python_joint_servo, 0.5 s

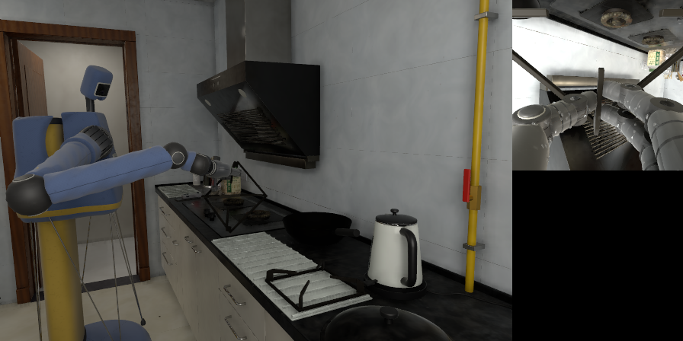R joints 130 111 -120 119 -36 31 -19, 624 -529 311, 65 72 -25, -74 67 0, 0, tips 0 -10 176, 15 12 178, -15 12 177. Torso joints 662. Base. Camera 244 -1937 496, 32 94 -12, 94 -33 -2
arm.servo_j([2.267, 1.935, -2.089, 2.069, -0.629, 0.548, -0.332])
arm.gripper.move(0.000)
arm.move_thumb(0.000, -0.010, 0.176)
arm.move_index(0.015, 0.012, 0.178)
arm.move_middle(-0.015, 0.012, 0.177)
torso.move(0.662)
base.move(0.000, 0.000, 0.000)

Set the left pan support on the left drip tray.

arm.servo_j([2.305, 1.825, -2.253, 2.244, -0.438, 0.301, -0.205])
arm.move_thumb(0.000, 0.014, 0.164)
arm.move_index(0.015, -0.008, 0.169)
arm.move_middle(-0.015, -0.007, 0.169)
torso.move(0.664)
base.move(0.000, 0.000, 0.001)
